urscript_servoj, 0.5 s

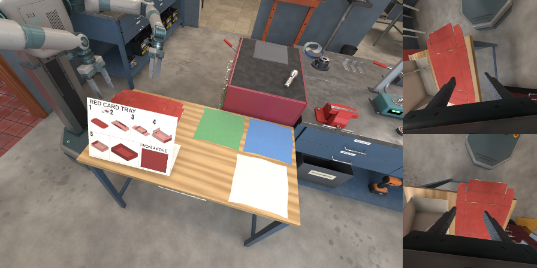R joints 112 26 -119 127 -96 62 -89, 500 -83 972, 17 4 -98, -16 99 1, 82. L joints 68 58 -77 107 95 -63 53, 583 233 912, 9 -50 -86, -14 85 -51, 87. Torso joints 726. Base. Camera 1264 -616 1650, -21 59 -78, 90 43 8
servoj([1.9590, 0.4458, -2.0796, 2.2213, -1.6826, 1.0841, -1.5462]) # right
rq_move(92) # right
servoj([1.1916, 1.0209, -1.3404, 1.8740, 1.6605, -1.0916, 0.9181]) # left
rq_move(82) # left
set_torso([0.726])
set_base([0.000, 0.000, 0.0000])

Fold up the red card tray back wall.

servoj([1.7679, 0.2735, -2.1242, 1.9479, -1.7747, 1.0218, -1.6153]) # right
rq_move(96) # right
servoj([1.1909, 1.0213, -1.3404, 1.8750, 1.6602, -1.0902, 0.9182]) # left
set_base([0.000, 0.000, 0.0003])
